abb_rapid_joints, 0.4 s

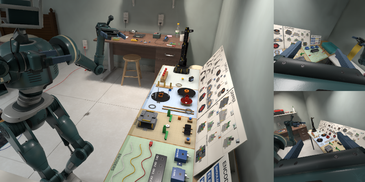R joints 55 48 -11 126 -72 58 -10, 381 -107 1293, 29 95 -7, 95 -28 9, 110. L joints 7 46 68 131 -73 86 5, 312 378 1249, 84 -53 -7, -51 -84 18, 110. Torso joints 392. Base. Camera 963 -617 1547, -39 78 -49, 89 46 2
T_ROB_R: MoveAbsJ [54.8,48.2,-11.1,125.8,-71.7,58.2,-9.9], vmax, fine, tool0;
T_ROB_R: g_MoveTo 110.0;
T_ROB_L: MoveAbsJ [6.5,46.4,68.3,131.0,-72.6,86.1,4.7], vmax, fine, tool0;
T_ROB_L: g_MoveTo 110.0;
Set_torso [392.4];
Set_base [0.0,0.0,0.0];

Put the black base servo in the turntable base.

Set_base [15.7,49.4,1.0];
